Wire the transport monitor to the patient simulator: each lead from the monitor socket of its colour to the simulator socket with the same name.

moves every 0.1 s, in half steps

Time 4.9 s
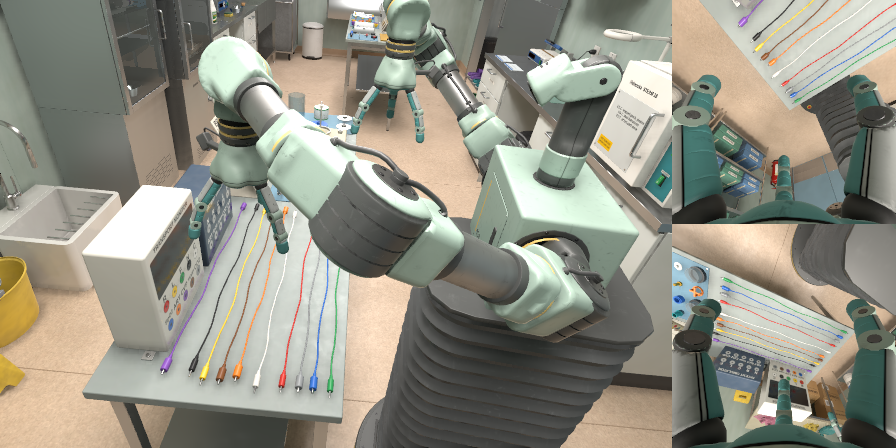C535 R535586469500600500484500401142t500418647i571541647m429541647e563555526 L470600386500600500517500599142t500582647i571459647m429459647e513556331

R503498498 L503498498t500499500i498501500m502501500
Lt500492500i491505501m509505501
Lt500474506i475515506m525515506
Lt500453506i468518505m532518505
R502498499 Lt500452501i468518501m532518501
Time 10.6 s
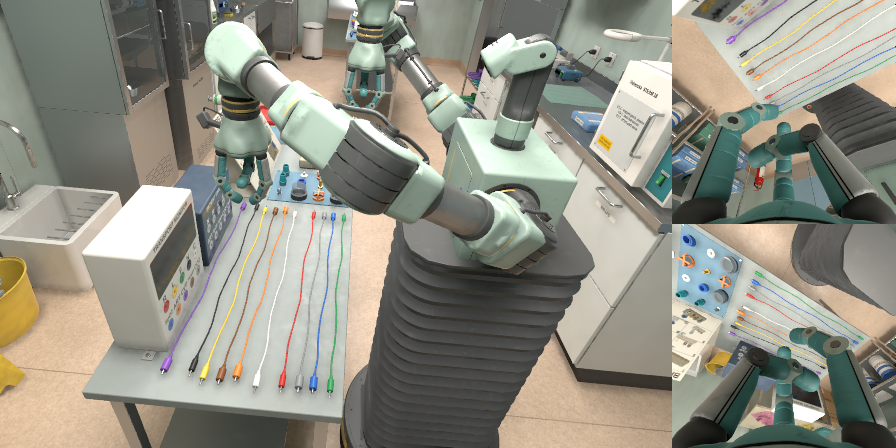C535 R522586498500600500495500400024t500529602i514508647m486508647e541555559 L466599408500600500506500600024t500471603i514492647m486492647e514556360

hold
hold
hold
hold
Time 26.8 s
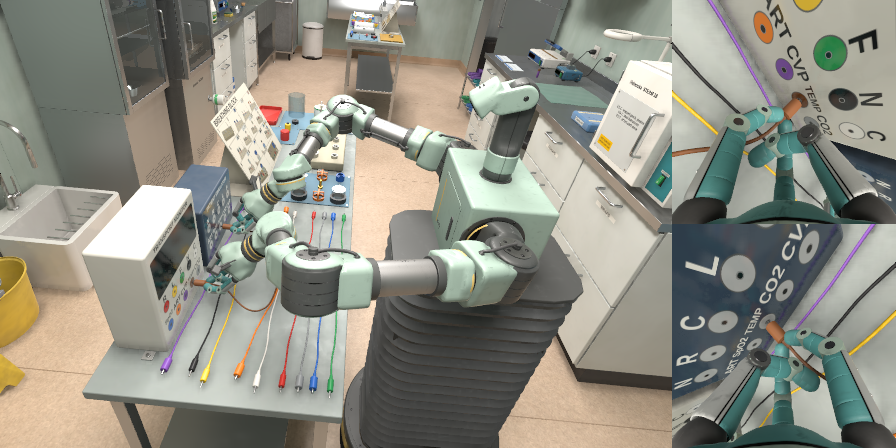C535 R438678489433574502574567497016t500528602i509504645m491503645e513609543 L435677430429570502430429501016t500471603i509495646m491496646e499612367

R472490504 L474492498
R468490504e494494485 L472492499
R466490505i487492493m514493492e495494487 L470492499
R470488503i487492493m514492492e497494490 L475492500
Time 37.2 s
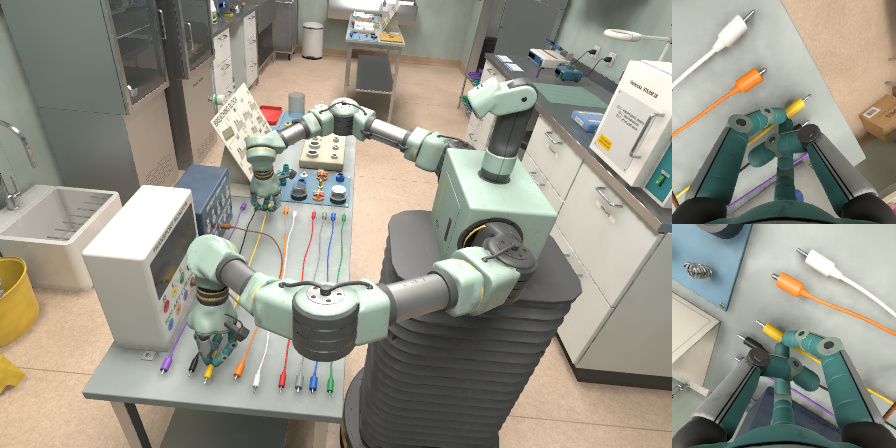C535 R458684525502597525493526404013t500528603i507502644m493501644e515612547 L450684380496597474485474405013t500471603i506498644m492498645e505614350

R532508500500496500500e508504514 L530508509500478500500
R521524505e502518508 L521522505500484500500
R513526502 L513526502500488500500
R505516502 L505516502
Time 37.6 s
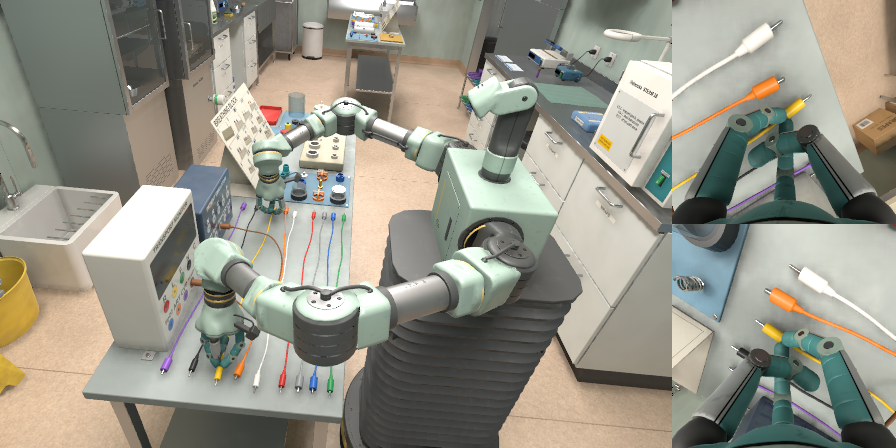C535 R462687525502597526494526404013t500528602i507502644m492501644e517613550 L453687381498597474494474404013t500471603i506498644m492498645e506616349

R504506500 L504508500
hold
R504498500
hold
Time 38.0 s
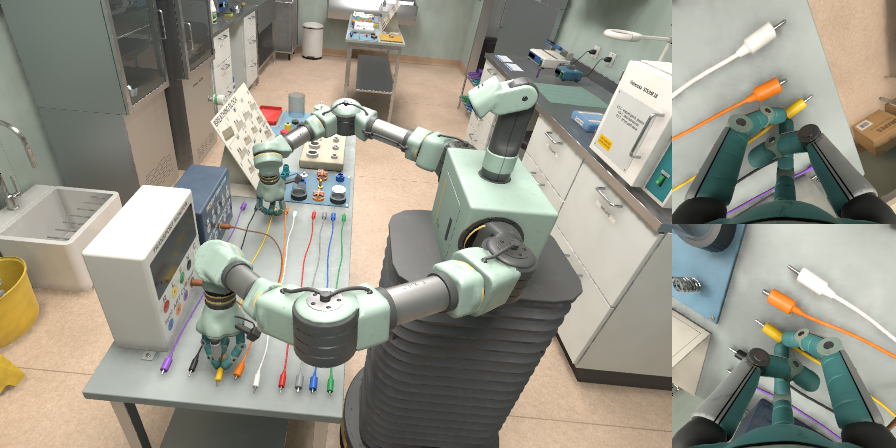C535 R462688525502597526494526404013t500528602i507502644m492501644e517613550 L453688381498597474495474404013t500471603i506498644m492498645e505617349

hold
hold
hold
Li507496501m494496500
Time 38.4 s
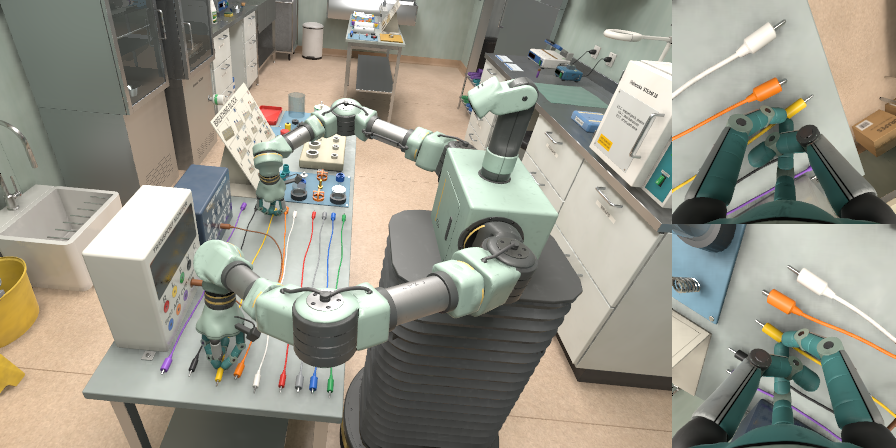C535 R462688525502597526494526404013t500528603i507502644m492501644e517613550 L453688381498597474495474404013t500472603i506498644m492499645e506617349

Li516491502m487492499
Li515492500m487493498
Li510494501m492495500
Li499499501m501499502
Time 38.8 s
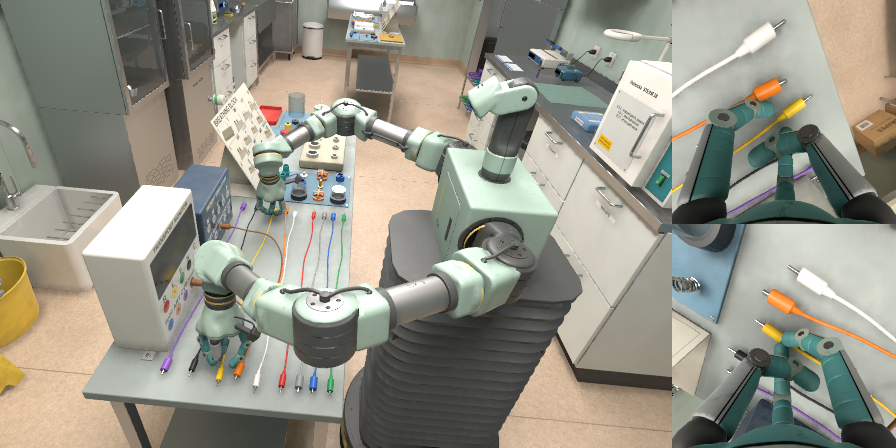C535 R462688525502597526494526404013t500528602i507502644m492501644e517613550 L453688381498597474494474404032t500471603i520490645m480491643e505617349

Li495501501m505501503
Li491503501m506501502
Li488504501m504501501
Li493503500
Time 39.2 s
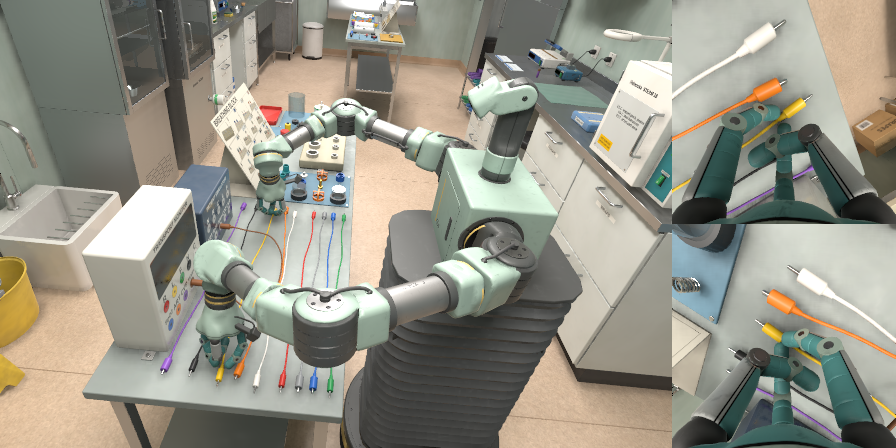C535 R462688525502597526494526404013t500528603i507502644m492501644e517613550 L453688381498597474494474404022t500471603i510494647m486492646e506617349

Li496501500
Li501499499
Li504498500
Li505498500
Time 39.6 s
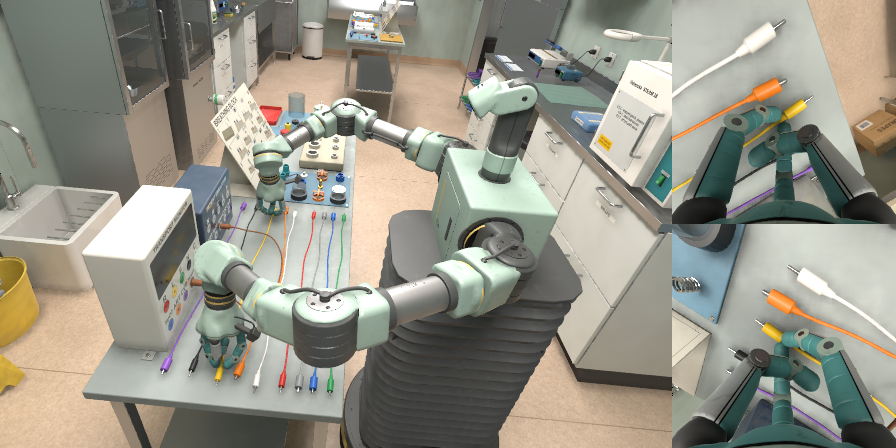C535 R462688525502597526494526404013t500528602i507502644m492501644e517613550 L453688381498597474494474404022t500472603i511493646m486493646e505617349

hold
Ri501502500m500501500
Ri514508501m486508501
Ri514508500m486508500
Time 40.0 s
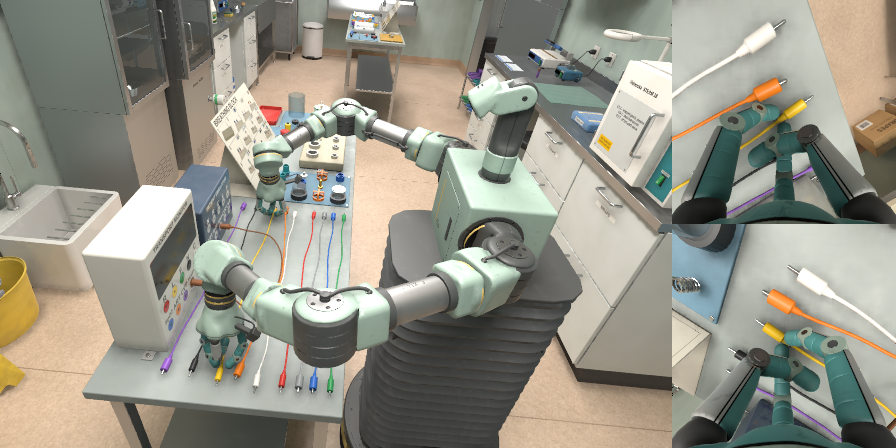C535 R462688525502597526494526404022t500528602i513505644m487504644e517613550 L453688381498597474494474404024t500471603i513493646m486492646e505617349

Ri515508501m485509501
Ri501502502m498503502 Li502500501
Ri495499502m505500502
Ri492498502m508498502
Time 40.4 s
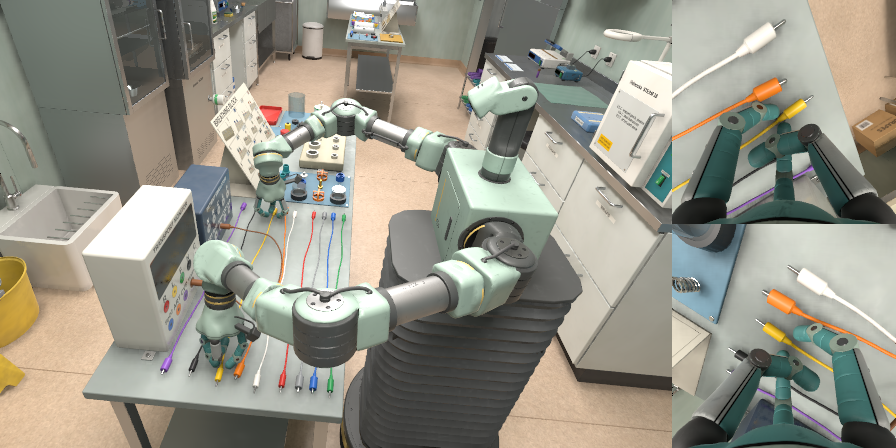C535 R462688525502597526494526404030t500528603i518509646m482509646e517613550 L453688381498597474494474404024t500471603i514493647m486492646e505617349

Li502499501
Ri496498500m506498500
Ri495498499m506498499 Li501498500
Ri497499500m502499500
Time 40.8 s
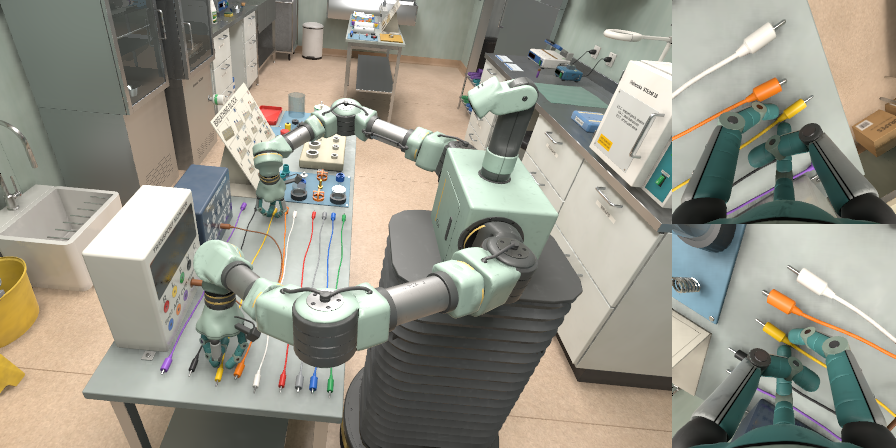C535 R462688525502597526494526404021t500528602i512507646m489507646e517613550 L453688381498597474495474404024t500471603i514492647m486492646e506617349

Ri500501500m499500500 Li500497500
Ri502501500m498501500
Rm498501500 Li499499500
Li499500501
R500488500 L501490502498510501500i499501501
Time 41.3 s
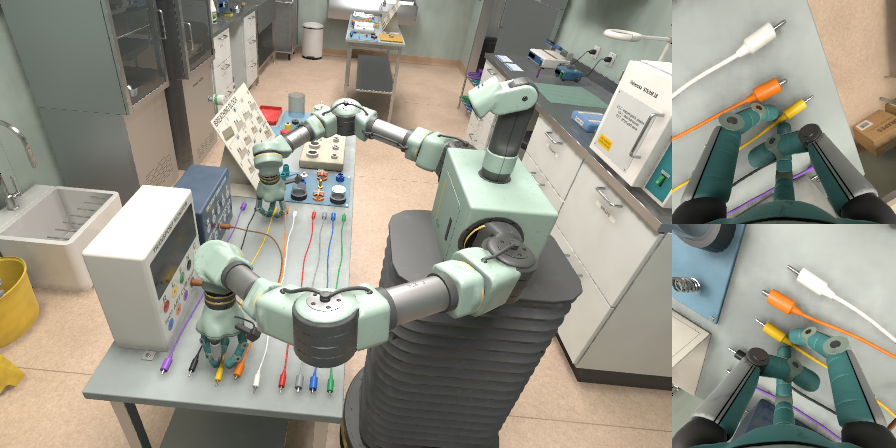C535 R462688525502597526494526404023t500529602i513508646m487508646e517613550 L453688381498597474494474404024t500471603i513492647m486492646e505617349

R500476500 L499478503497522502500i500502501
R497466499498498501500 L497468504494536501500
R496462500 L497464504492548502500i500501500
R495462503497498502500 L497466502490558503500i500500499
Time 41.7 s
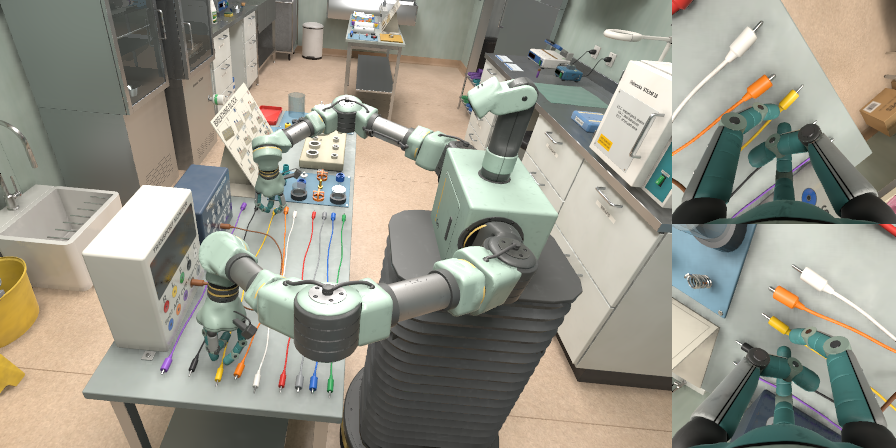C535 R461683525501597525495525403024t500528603i513508646m487508647e517611550 L452683381491595472473470408023t500472603i513493647m486492646e506613349

R494466506 L496470500490564506500i500499499
R493468508497498499500 L496474497490566506500
R493472508497498499500 L496476497490566508500
R493474508 L495476496490566508500
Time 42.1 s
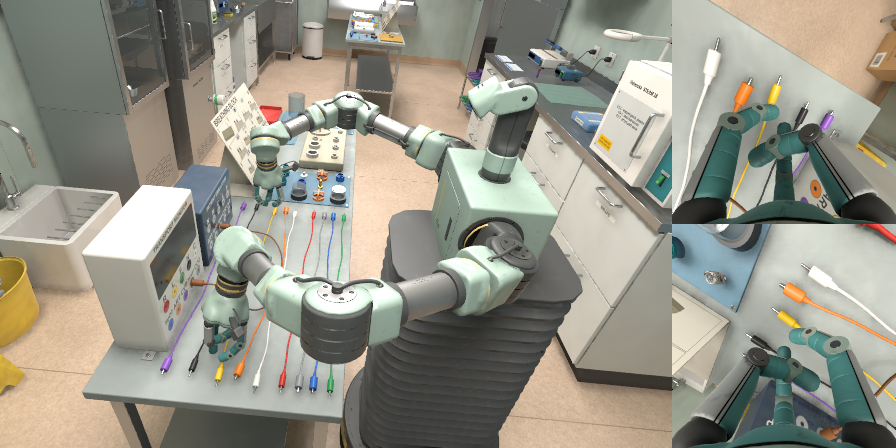C535 R459678526501597523496523403024t500528602i513508646m487508647e517608550 L450679381476593472441464428024t500471603i513492646m486492646e509609345

R493474508497498502500 L495476496491566509500
R493472508 L494478494492568511500
R493474508496498500500 L494478497494568510500
R493476508497498499500 L493480495495568512500
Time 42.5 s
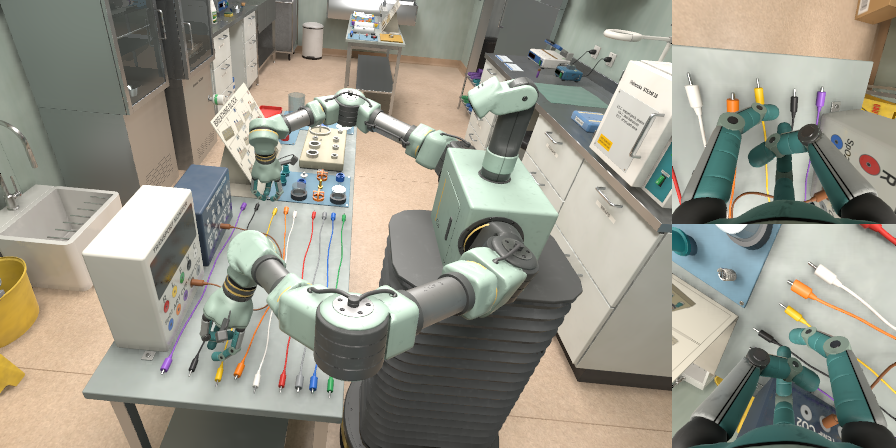C535 R458674528501598521497521402024t500528603i513508646m487508647e518606551 L449675381461590481420457459024t500471603i513492646m486492646e514607338

R490478508497498499500 L491480496495566512500
R487480509498498501500 L487482493498566513500
R483482510498498501500 L483486494498566513500
R476488511498498501500 L478492494500568512500
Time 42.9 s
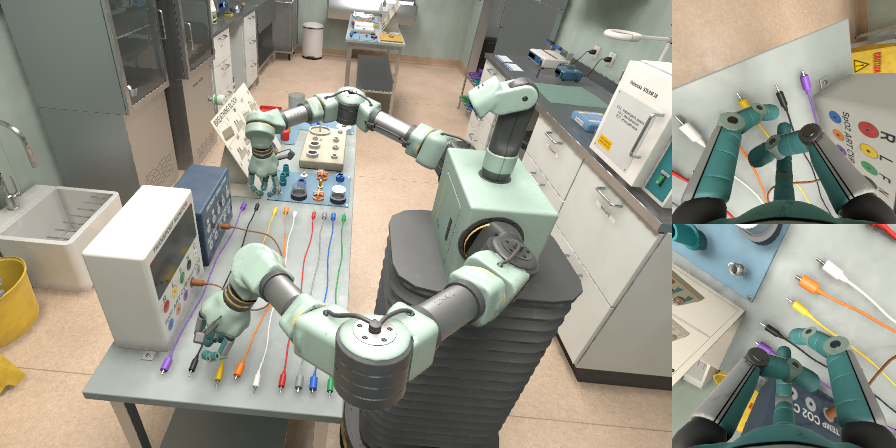C535 R455671529500598520498520402024t500529602i513508646m487508647e518604550 L445673380450587498414450494024t500471603i513492646m486492646e520609330

R472494511497498499500 L472496495500568512500
R469500510496498500500 L468500495502568512500e520520478
R467502511 L463502495504568511500
R465502510497498502500 L463502495504568511500
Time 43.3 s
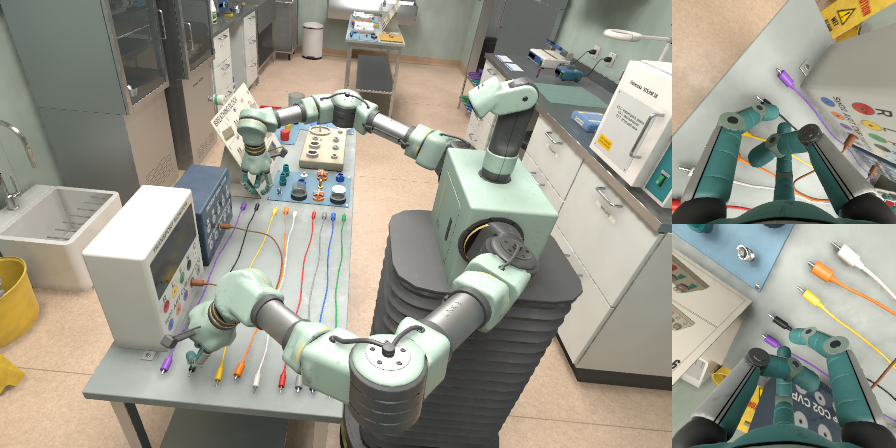C535 R449671531501598518499518402024t500528603i513508646m487508647e515605546 L439673380448583520422445528024t500471603i513492646m486492646e524612325

R463502511 L460502494504568511500
R463504511498498501500 L460502494507566512500
R466504512498498501500 L462504494509564511500
R467506511498498501500 L464508497508562510500
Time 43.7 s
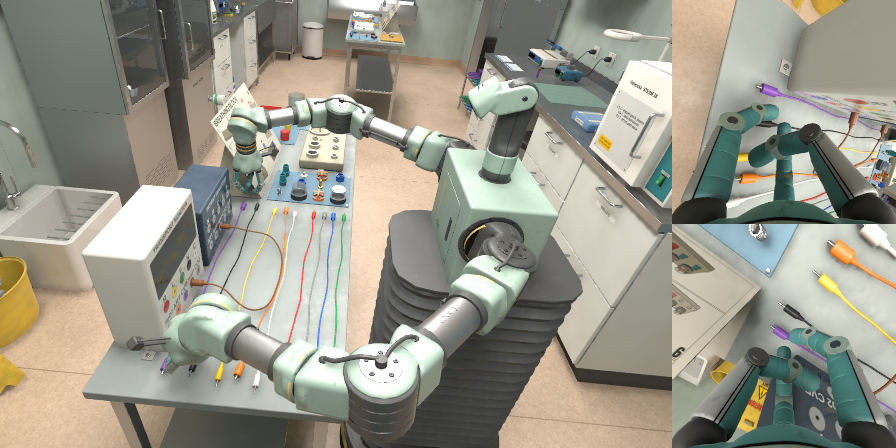C535 R442672533500599516500516401024t500529602i513508646m487508647e512608540 L432674379456579543441439553024t500471603i513492646m486492646e523617325

R472510511498498501500 L467510498508562510500
R477516508498498501500 L473516501508560510500
R483522507498498501500 L479520500509556509500
R489526504498498501500 L487524501508548507500
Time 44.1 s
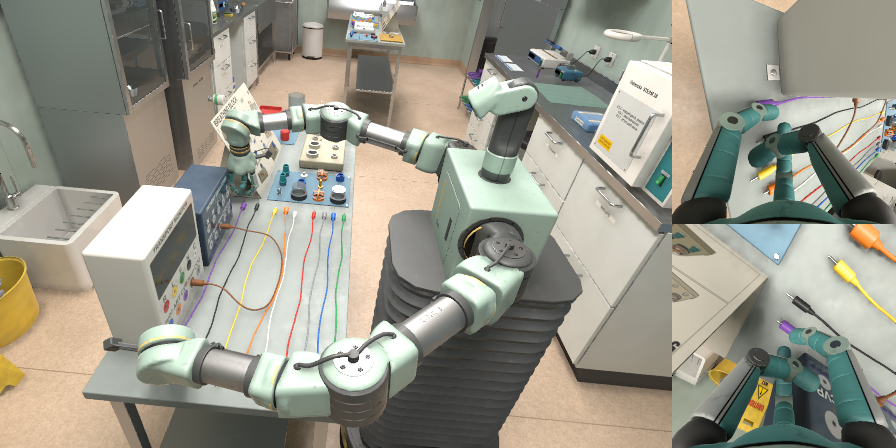C535 R437675534500599515502515401024t500528602i513508646m487508647e508611534 L427678380471575560465433566024t500471603i513492646m486492646e516625333

R494524506498498501500 L493524499506540506500
R499522503 L497522502505530504500
R502518503 L499516503502524503500
R503510501498500501500 L502510503501516502500
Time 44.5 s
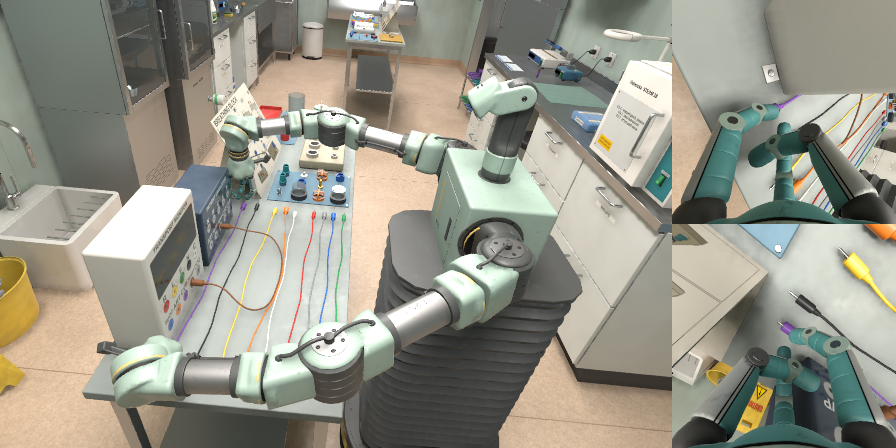C535 R436679535500599514502514401024t500528603i513508646m487508647e507615532 L426682380481572567479431569024t500471603i513492646m486492646e509629344

hold
L505498502
hold
hold
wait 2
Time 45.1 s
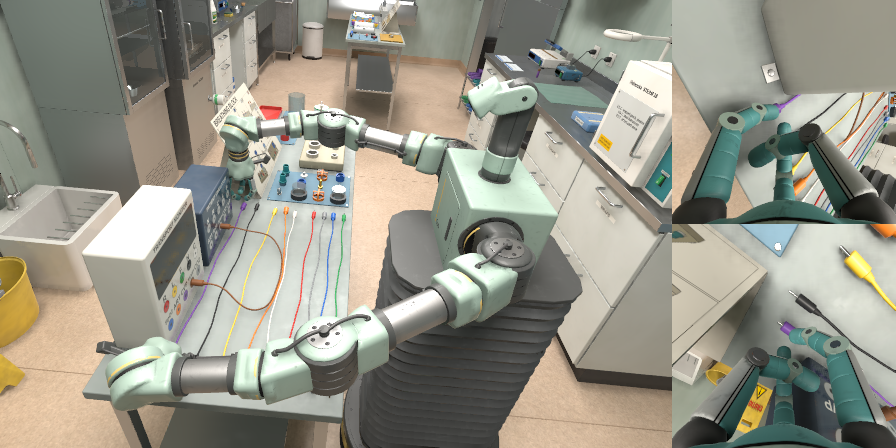C535 R436680535499599514502514401024t500529602i513508646m487508647e507615532 L426682380482572567481431569024t500471603i513492646m486492646e507630347

R507498501
R510498501 L509496504
R510498501
hold
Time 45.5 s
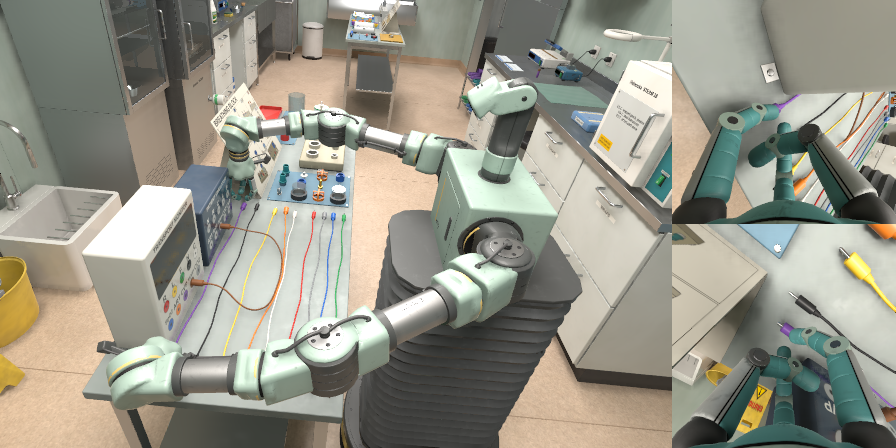C535 R436680535500599514502514401024t500528603i513508646m487508647e508615533 L426682380482572567481431570024t500471603i513492646m486492646e507630346

hold
hold
Ri506504500m494504500
hold
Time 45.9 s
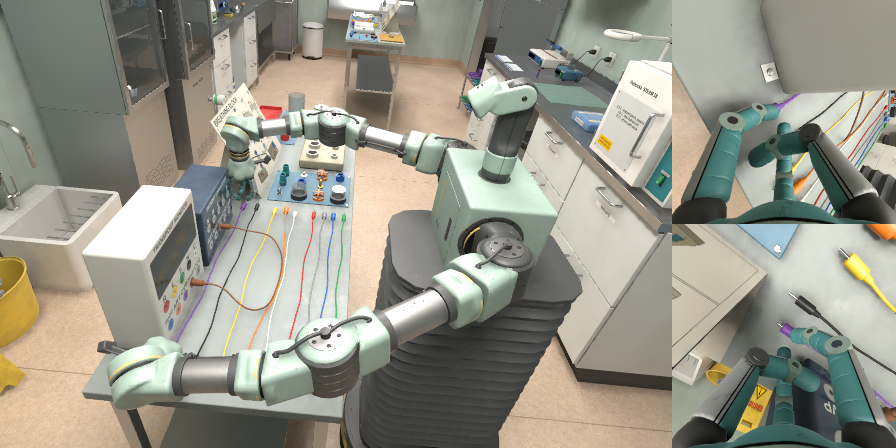C535 R436680535499599514502514401027t500528603i516509646m484509646e508615533 L426682380482572567481431570024t500471603i513492646m486492646e508630346

hold
hold
hold
Ri501500500
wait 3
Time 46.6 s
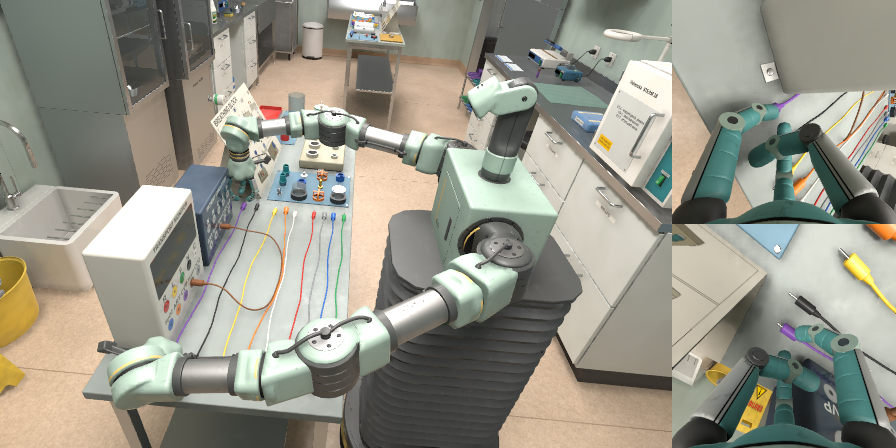C535 R436680535499599514502514401033t500529602i520512646m481512647e508615533 L426682380482572567481431570024t500471603i513492646m486492646e508630346

hold
hold
hold
R504518503 L502510515501500502500
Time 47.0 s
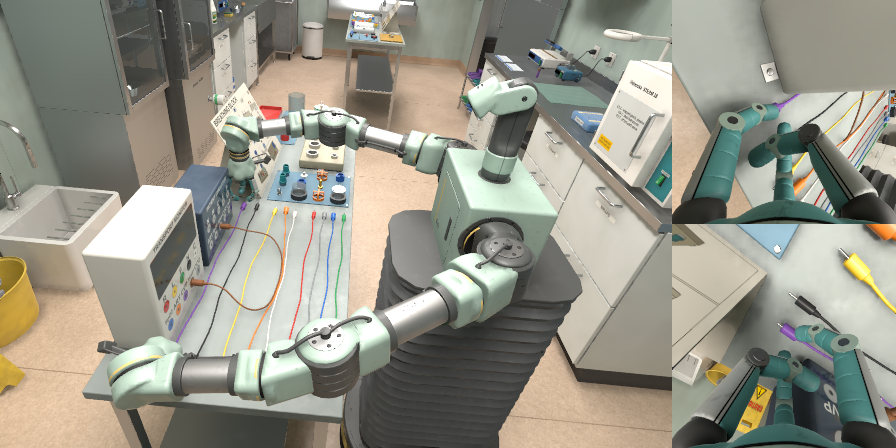C535 R436680535499599514502514401033t500528602i520512646m481512647e508615533 L426682380482572567481431570024t500471603i513492646m486492646e508630346

R503538505500502500500 L499522528
R504548507 L497530536
R504540507 L497526531
R505526504 L499518523
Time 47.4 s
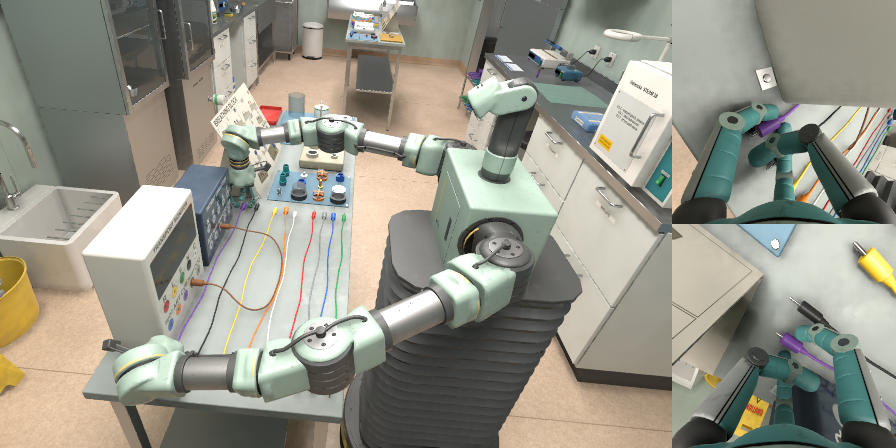C535 R436688536500599514501514401033t500528603i520512646m481512647e507620532 L425687385482572567481430569024t500472603i513492646m486493646e506633349

R505516502 L503510514i500499501m501499501
R507508501m499500500 L506504506
Rm498500501 Lm501499501
Ri500501502 Li500498501m501498501
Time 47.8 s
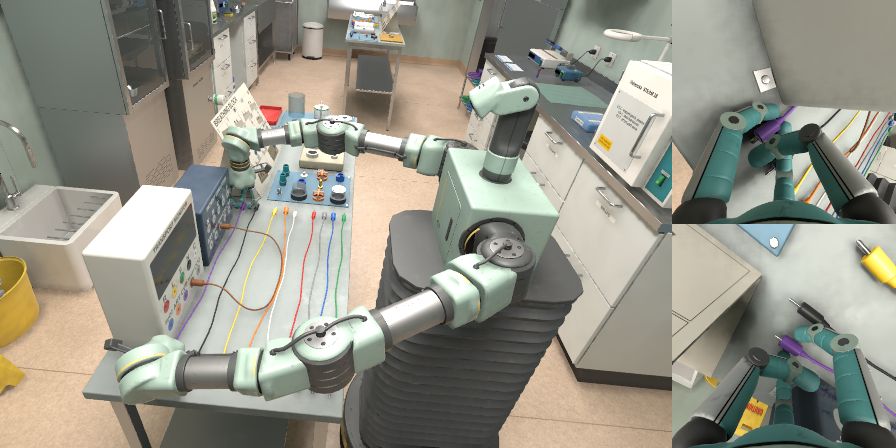C535 R436688536499599514501514401032t500528602i519510646m480511646e507621532 L425688386481571567481430569023t500471603i513494647m487494647e506633350

Ri501502502m498502502 Li500497501m500496501
Ri502503503 Li500495501m499495501
Ri503504503m498503502 Li490502498m509502498
Ri504505503m498504502 Li481508489m519509488
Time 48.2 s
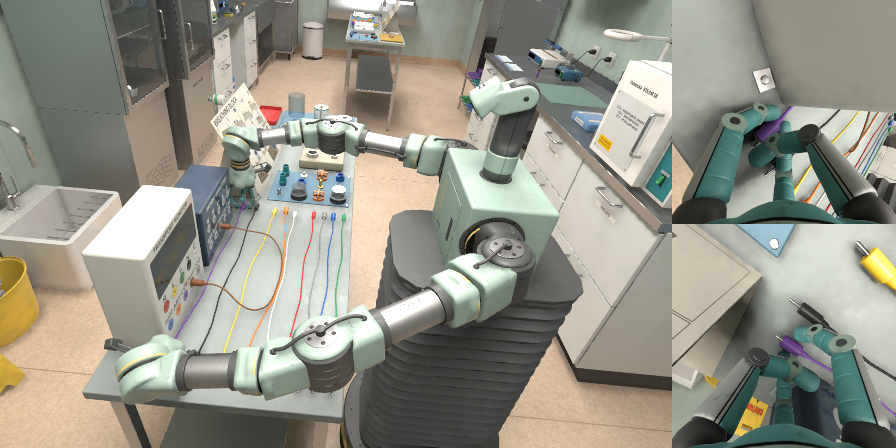C535 R436688536499599513501514401032t500528603i518511647m480511647e507621532 L425688386481571567481430569019t500471603i510494646m490494646e506634350

Li483508490m518509489
Li486504492m515504491
Li487499494m514500494
L505496504
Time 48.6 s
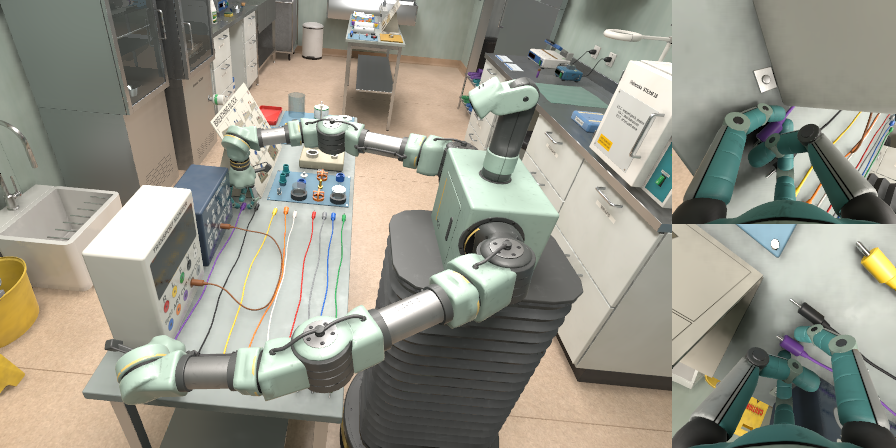C535 R436688536500599514501514401033t500529602i519511647m481512647e507621532 L425689386482572567481430569015t500471603i509498645m491498645e506634351

hold
hold
hold
hold
Ri492494500m508495500
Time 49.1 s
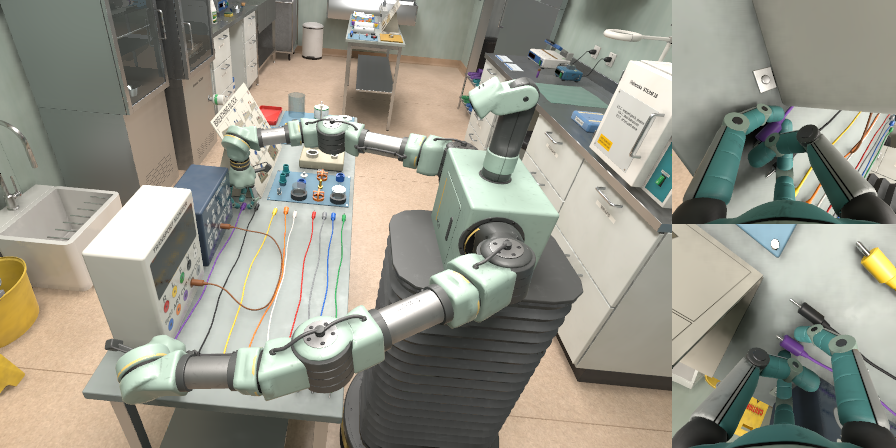C535 R436688536499599514501514401033t500528602i519511647m481512647e507621532 L425689386482572567481430569016t500471603i509497645m491497645e506634350

Ri481488493m520488493
R505510502502500499500
Ri489496496m511495496
Ri489500497m510499497
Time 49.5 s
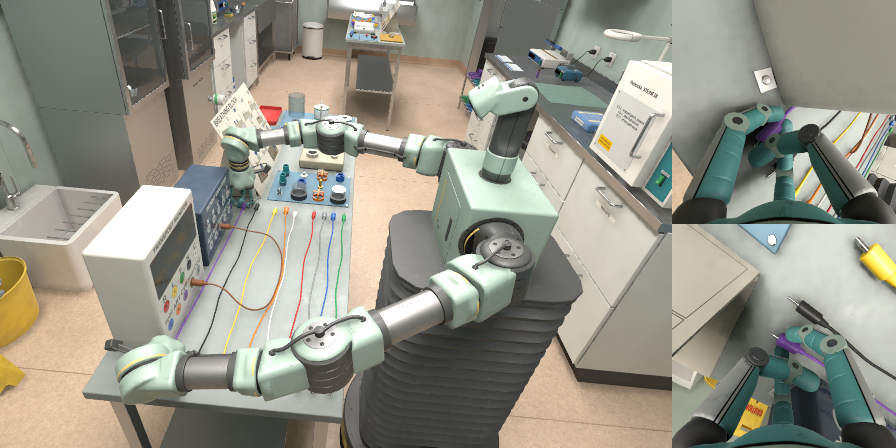C535 R436688535500599514501514401021t500528603i513503646m487504646e507621531 L425689386482572567481430569016t500471603i509497645m491497645e506634350

hold
hold
hold
hold
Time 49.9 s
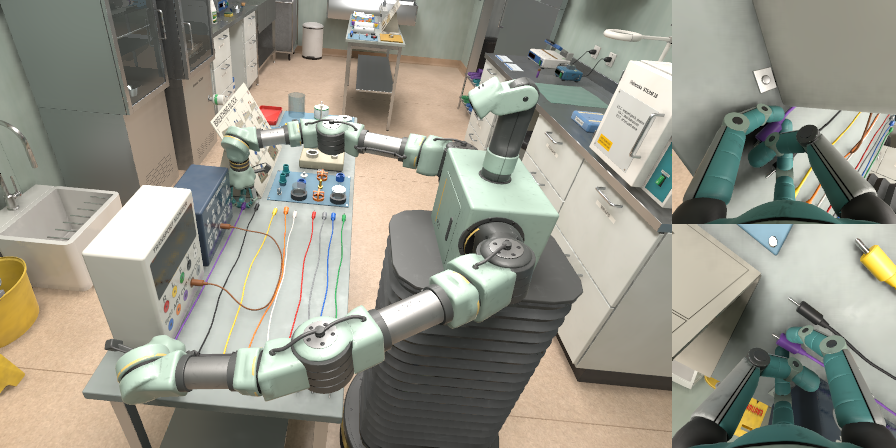C535 R436688536500599514501514401022t500528603i513504647m487505647e507621531 L425689386482572567481430569016t500471603i509497645m491497645e506634350

R513492502 L511482503
R520476503 L520466503500502500500
R533456498500502500500 L535446501500506500500
R543440495i487496495 L547438499500510500500
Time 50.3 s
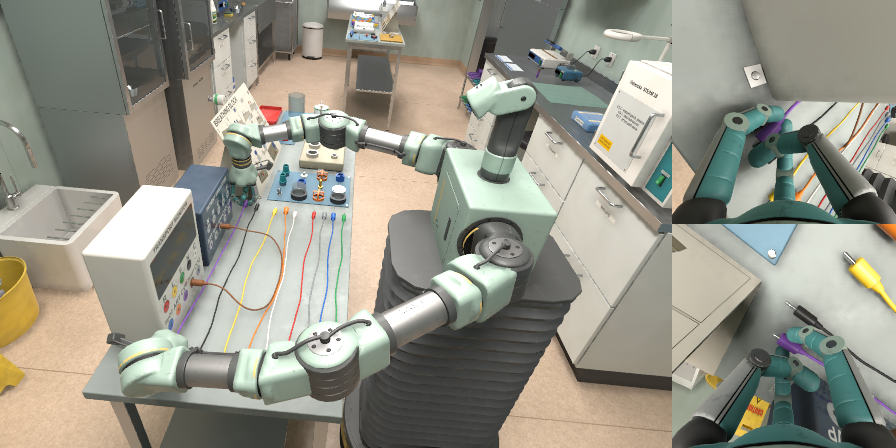C535 R439684536500599514501514401022t500528602i513505647m486506647e509618536 L428683386483572568482430570016t500471603i509497645m491497645e508631345

R558440489500504500500i486494494 L563440497500520500500
R566450487500506500500i485493494 L571450495500530500500
R565472485500508500500 L571472495500536500500
R558496486500508500500i487498495m512497495 L563494495500534500500
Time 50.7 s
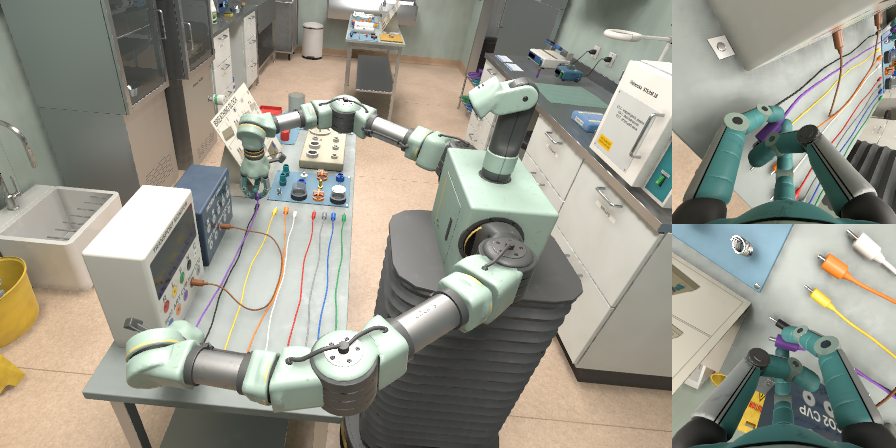C535 R449677533500599514497514401021t500528602i511499647m485506648e515610547 L439676385494572569495430572016t500472603i509497645m491497645e513626337

R546522488499506498500i489501496m512496494 L550522495500528500500
R535538492499504498500 L537540493500522500500
R521546497 L525546495500514500500
R513544499500502500500 L514542497500508500500
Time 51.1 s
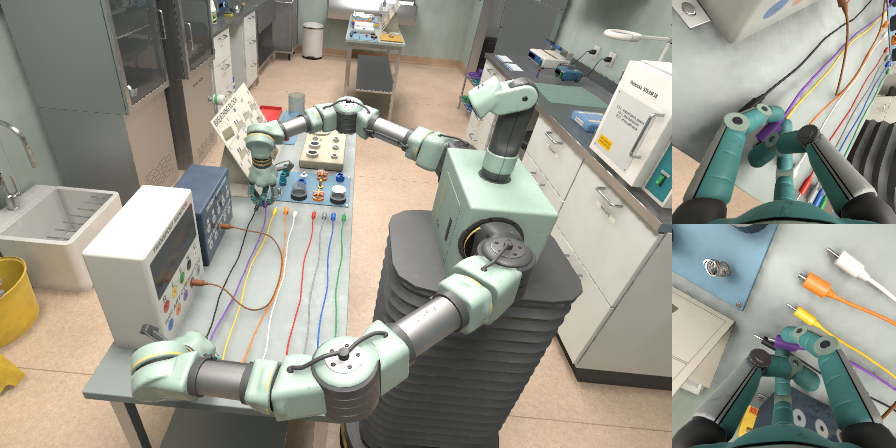C535 R455683532501599514495514401021t500528603i511499647m485506648e518612552 L445683384503572570504430572016t500471603i509497645m491497645e514628336

R507534501 L509534500500504500500
R505526502 L506526499
hold
hold
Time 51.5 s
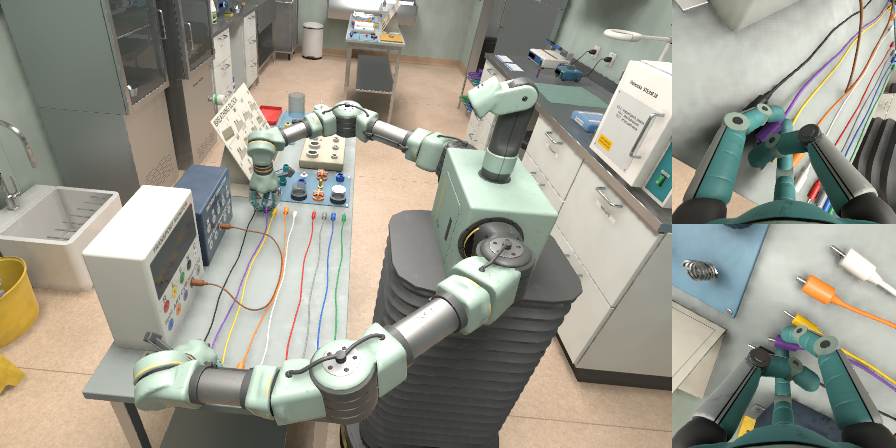C535 R455688532501599514494514401021t500528602i511499647m485506648e518616553 L446687384504571570505430571016t500471603i509497645m492497645e513631337

hold
R502500499 L503502501
hold
hold
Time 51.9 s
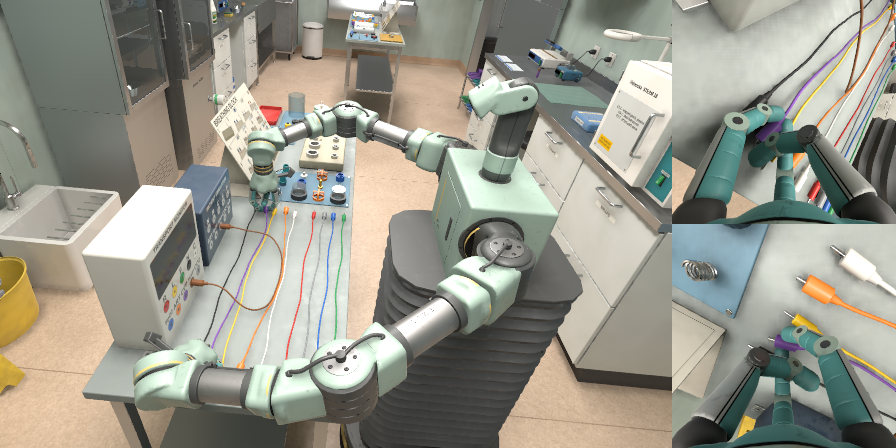C535 R455688532501599514494514401021t500528603i511499647m485505647e518616552 L446687384504572570505430571015t500471603i509497645m492497645e513631337

hold
Li510494499m490494499
Li513492498m487492498
Li513492498m487492498
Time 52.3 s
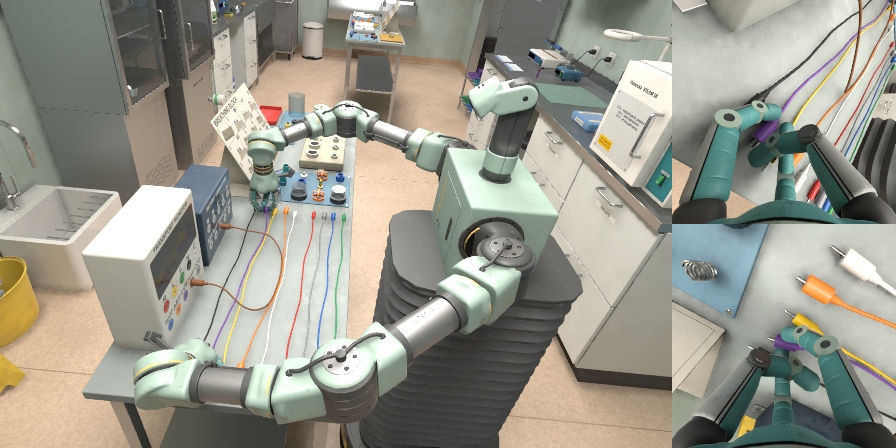C535 R455688532501599514494514401021t500528602i511499647m485505647e518616552 L446686384504572570505430571025t500471603i516495642m485496642e513631337

Li514489500m486489500
Li510489503m489488504
Li503489507m496488507
Li488496504m512494504
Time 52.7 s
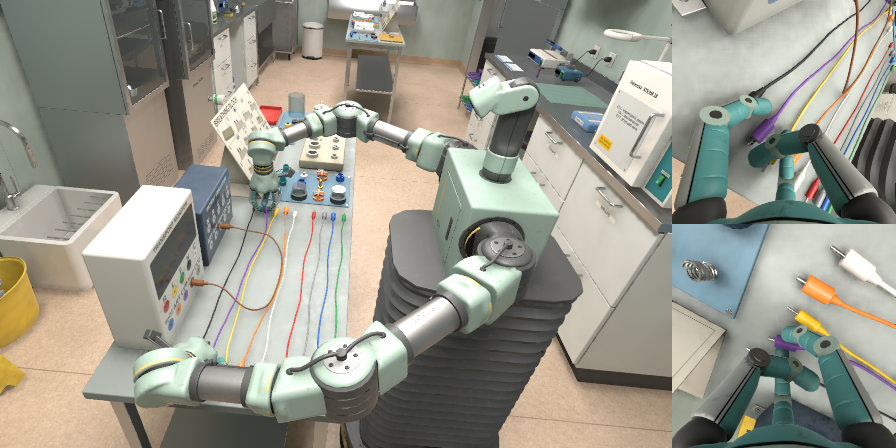C535 R455688532501599514494514401021t500528602i511499647m485506648e518616552 L446685384504571570505430571038t500471603i524490645m476490645e513631337

Li481498502m519496502
Li482499501m519497501
Li484503499m517501499
Li494505499m507503499
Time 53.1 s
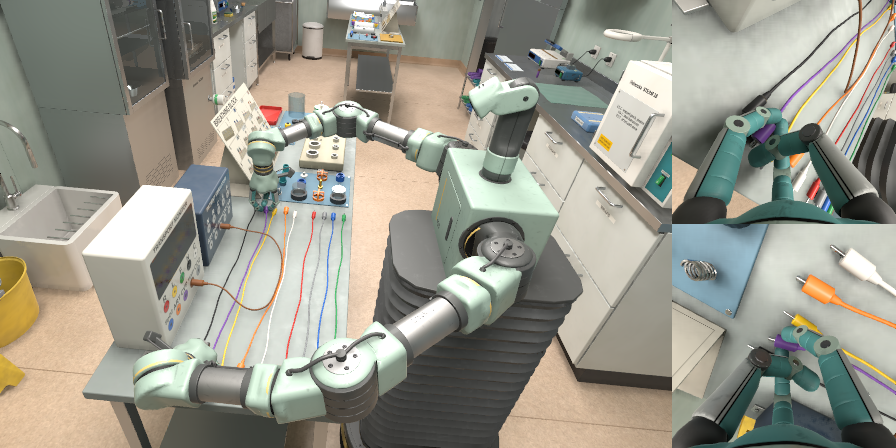C535 R455688532501599514494514401021t500528603i511499647m485505647e518616552 L446686384504572570505430572015t500471603i507494647m494493647e513631337

Li502505496m498504496
Li516499499m484500499
Li514495499m486495499
R503498501 Li514490500m486489501
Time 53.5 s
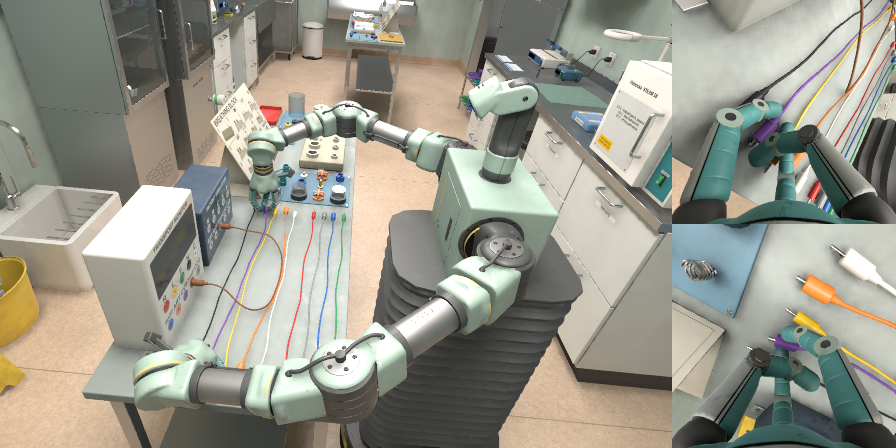C535 R455688532501599514494514401021t500528602i511499647m485505647e518616552 L446687384504572570505430571025t500472603i517497643m485496643e513631337

Li513482501m487481502
Li513476503m486475504
Li508474505m489473505
Li497477505m500490504
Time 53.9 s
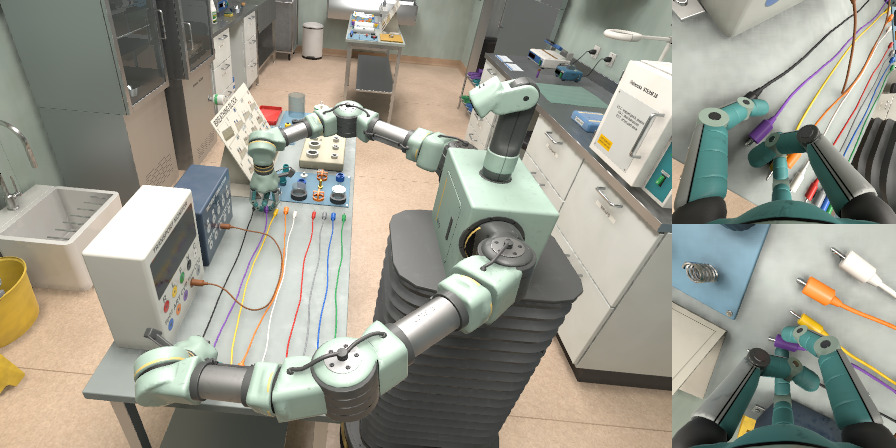C535 R455688532501599514494514401021t500528603i511499647m485505647e518616552 L446685384503571570506430571045t500471603i525484645m476477647e513631337

Li486485503m507500504
Li480494501
Li482502499
Li493512499m502497501
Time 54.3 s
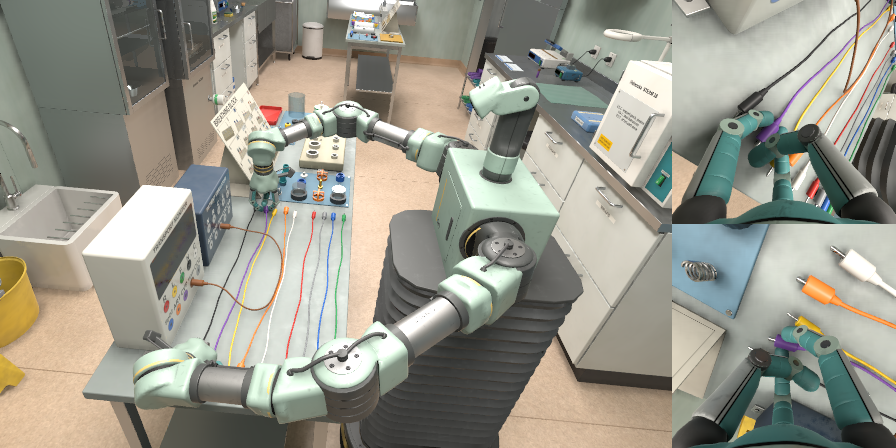C535 R455688532501599514494514401021t500528602i511499647m485505647e518616552 L446686383503572570505430572032t500471603i508483648m480485649e513631337

Li503518496
Li515518496
Li524512496
Li512498499
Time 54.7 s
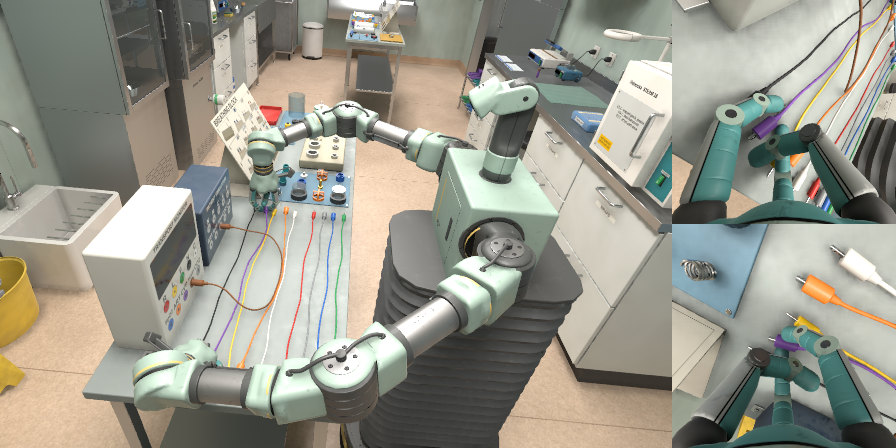C535 R455688532501599514494514401021t500528602i511499647m485505647e518616552 L446686383504572570504430571034t500471603i525503644m484488649e513631337

Li499489501
Li489490502m495493501
Li489495502m504502499
Li484493502m507507497
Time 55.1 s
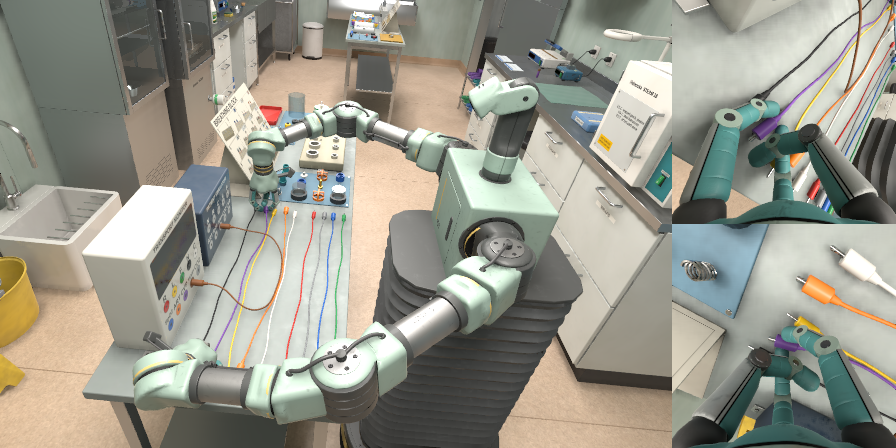C535 R455688532501599514494514401021t500528603i511499647m485505647e518616552 L446686383504572570505430572027t500471603i515496645m484488648e513631337

Li481491500m511512495
Li484488501m504507498
Li495487502m499501500
Li508491503m496494502
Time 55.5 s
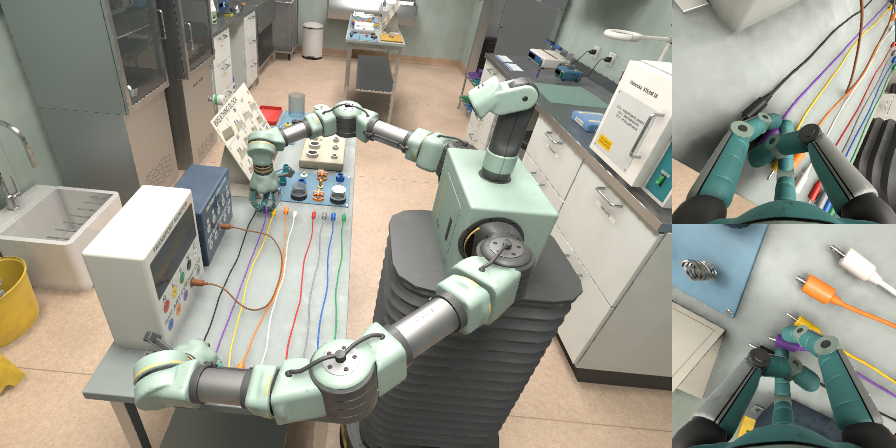C535 R455688532501599514494514401021t500528602i511499647m485505647e518616552 L446687384504572570505430571019t500471603i501488647m488497646e513631337

Li518497501m494489502
Li521505499m494486502
Li524511498m495485502
Li519510497m499493501
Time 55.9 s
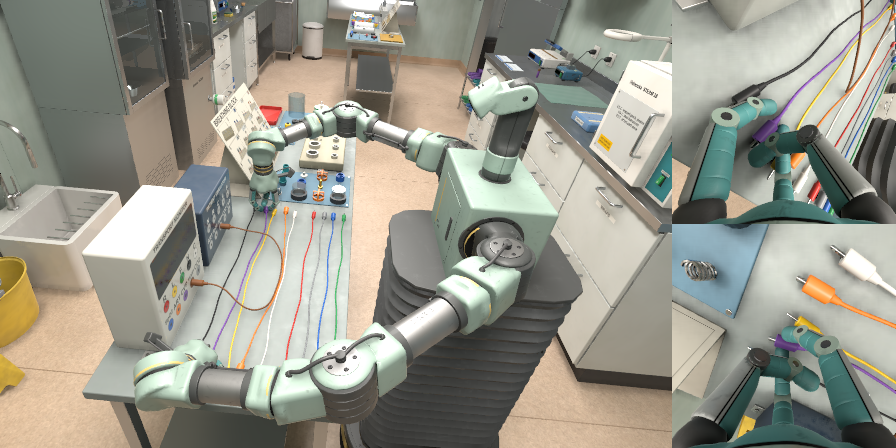C535 R455688532501599514494514401021t500528603i511499647m485505647e518616552 L446687384504571570504430571032t500471603i524496645m484489647e513631337

Li500501500m501497501
Li489495502m503501502
Li485494502m505504501
Li480492500m506507500
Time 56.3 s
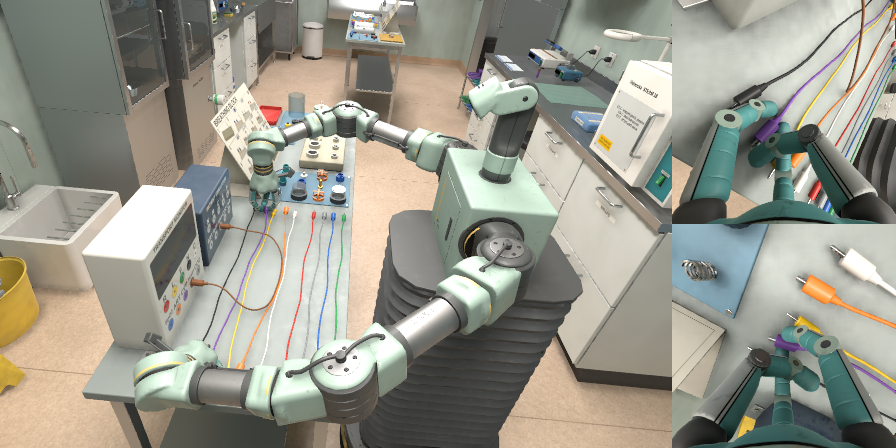C535 R455688532501599514494514401021t500528602i511499647m485505647e518616552 L446687383504572570504430572025t500471603i516492647m488492648e513631337

Li491497500m505507499
Ri513508500m495503500 Li499501500m501504499
Ri513508499m492505500 Li505502500m499500497
Ri513507498m489506500 Li508503500m496495497
